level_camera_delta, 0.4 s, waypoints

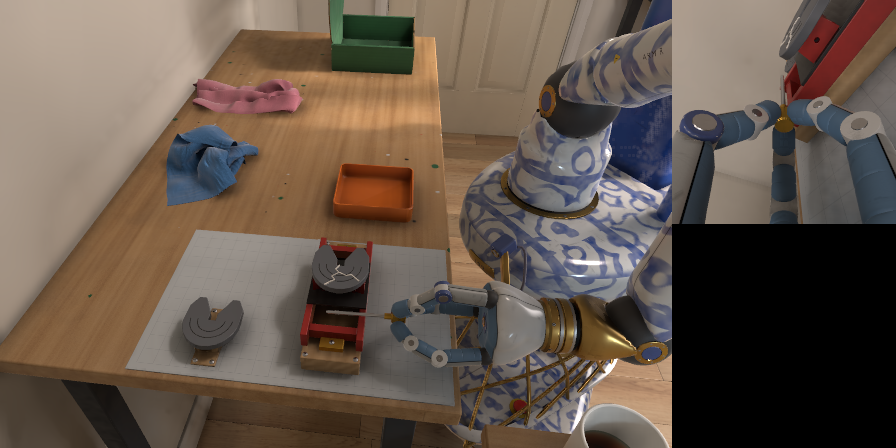R 75 445 348, -99 4 10, 4 100 0, 7, tips 0 -11 146, 10 6 146, -10 6 146. Base. Camera 504, 0 66 75, 100 0 0

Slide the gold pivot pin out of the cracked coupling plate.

R471510504500499500493t500502499i497498498m503498498
